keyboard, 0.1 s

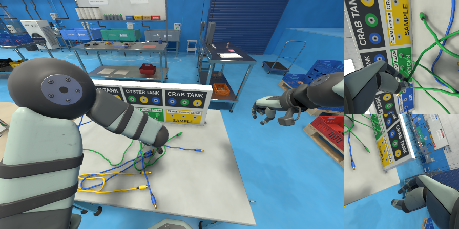R 321 294 306, 19 98 6, -32 1 95, 10, tips 13 23 105, 13 56 105, 5 37 63, -8 34 55. L -138 449 386, -61 74 29, -37 6 -93, 0, tips 13 -31 105, 14 -45 106, 5 -38 53, -8 -36 46. Base. Head 7 41. Camera 1370, 0 66 75, 100 0 0

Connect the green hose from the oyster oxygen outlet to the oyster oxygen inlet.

R> x1 L> a13 r2 s10 i1 e5 j1
